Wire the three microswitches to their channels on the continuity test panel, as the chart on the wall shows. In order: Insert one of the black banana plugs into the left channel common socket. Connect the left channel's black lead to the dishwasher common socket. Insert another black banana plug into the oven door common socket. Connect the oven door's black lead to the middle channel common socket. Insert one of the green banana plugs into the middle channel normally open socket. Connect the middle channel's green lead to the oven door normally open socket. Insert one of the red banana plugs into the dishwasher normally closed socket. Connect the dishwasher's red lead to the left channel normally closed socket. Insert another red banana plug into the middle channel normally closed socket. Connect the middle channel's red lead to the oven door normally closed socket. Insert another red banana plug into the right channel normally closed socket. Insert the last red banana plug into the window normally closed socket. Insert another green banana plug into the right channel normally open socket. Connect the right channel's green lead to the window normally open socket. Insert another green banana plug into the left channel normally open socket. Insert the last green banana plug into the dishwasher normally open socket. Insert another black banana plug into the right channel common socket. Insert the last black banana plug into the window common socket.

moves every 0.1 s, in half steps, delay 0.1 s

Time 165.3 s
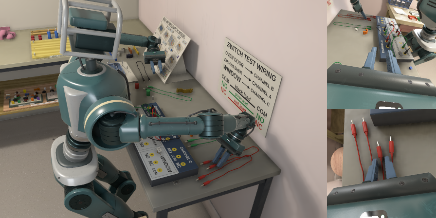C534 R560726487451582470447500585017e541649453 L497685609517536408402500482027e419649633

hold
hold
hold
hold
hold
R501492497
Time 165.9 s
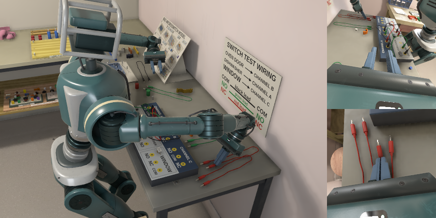C534 R560726487451582470447500585001e541649453 L497685609517536408402500482027e419649633

R504482492
R510478481500496500500
R515482469500492500500
R519492459500490500500
R519502459500490500500
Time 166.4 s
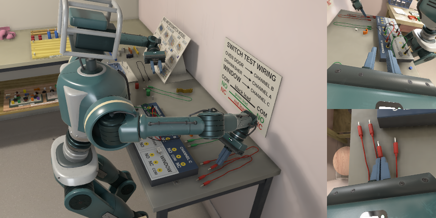C534 R562722483452582468445500584001e541647450 L497685609517536408402500482027e419649633

R516510469500492500500
R509514484500494500500
R504516492
R499514498
hold
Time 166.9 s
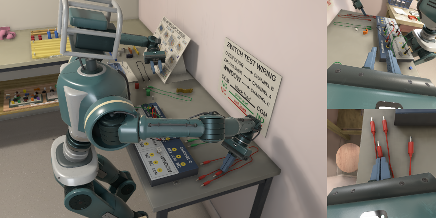C534 R565724477454582466440500580001e541649448 L497685609517536408402500482027e419649633

R501502502
hold
hold
R500502500500500500513
hold
